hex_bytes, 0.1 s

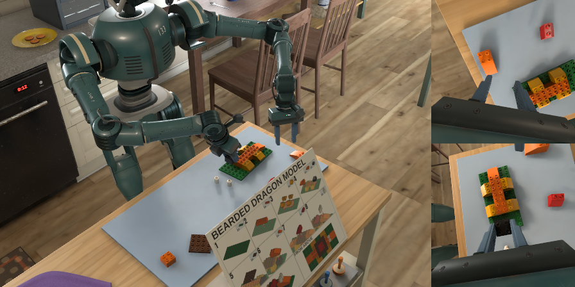R 8 1002 1205, 28 90 33, 76 1 -65, 30. L 201 1010 1292, 3 98 -17, -98 -1 -22, 47. Base. Camera 1088, -3 62 79, 100 4 0

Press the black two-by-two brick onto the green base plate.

7FB80184F80A7FB7F0FFF83B7BC7F58217CA72991D800800800
